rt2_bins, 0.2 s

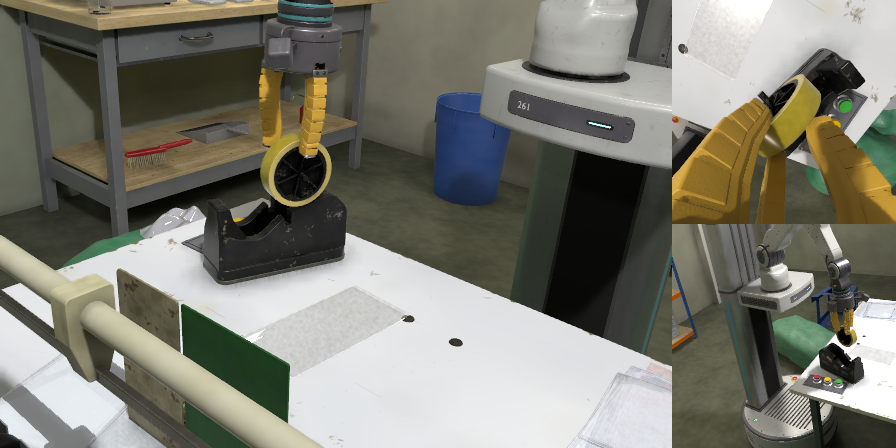R 486 -139 939, 4 -1 -100, 71 -70 4, 34. Camera 1055 465 1212, -67 -62 -41, -70 71 5

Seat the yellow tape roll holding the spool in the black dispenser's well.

0 125 105 126 132 139 133 193
